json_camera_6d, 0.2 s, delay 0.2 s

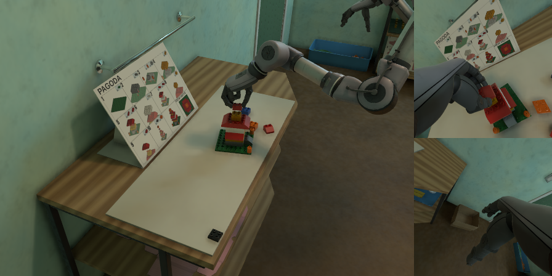R 670 -502 1689, 6 76 65, -77 -38 51, 96, tips 15 -12 123, 26 105 124, 5 106 125, -16 106 122, -40 102 103. L 102 -118 1276, 0 81 59, 98 11 -15, 25, tips 15 -24 124, 22 -65 125, 5 -64 125, -12 -43 56, -28 -40 51. Base. Camera 1583, 0 -81 -59
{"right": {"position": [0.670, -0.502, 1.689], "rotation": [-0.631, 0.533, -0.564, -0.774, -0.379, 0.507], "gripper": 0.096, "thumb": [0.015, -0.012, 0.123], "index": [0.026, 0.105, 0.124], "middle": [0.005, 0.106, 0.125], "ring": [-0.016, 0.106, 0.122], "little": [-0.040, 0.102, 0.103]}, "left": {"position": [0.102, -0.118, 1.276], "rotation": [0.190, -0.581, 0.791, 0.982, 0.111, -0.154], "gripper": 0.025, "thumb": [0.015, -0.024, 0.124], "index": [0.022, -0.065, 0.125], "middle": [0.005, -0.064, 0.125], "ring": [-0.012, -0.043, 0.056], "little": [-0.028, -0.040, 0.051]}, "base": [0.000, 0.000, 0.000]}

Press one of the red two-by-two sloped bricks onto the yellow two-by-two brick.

{"right": {"position": [0.670, -0.505, 1.691], "rotation": [-0.631, 0.533, -0.564, -0.774, -0.379, 0.507], "gripper": 0.096, "thumb": [0.015, -0.012, 0.123], "index": [0.026, 0.105, 0.124], "middle": [0.005, 0.106, 0.125], "ring": [-0.016, 0.106, 0.122], "little": [-0.040, 0.102, 0.103]}, "left": {"position": [0.102, -0.120, 1.279], "rotation": [0.189, -0.582, 0.790, 0.982, 0.111, -0.154], "gripper": 0.011, "thumb": [0.019, -0.056, 0.112], "index": [0.021, -0.048, 0.119], "middle": [0.005, -0.048, 0.118], "ring": [-0.012, -0.043, 0.056], "little": [-0.027, -0.040, 0.051]}, "base": [0.002, -0.002, 0.000]}
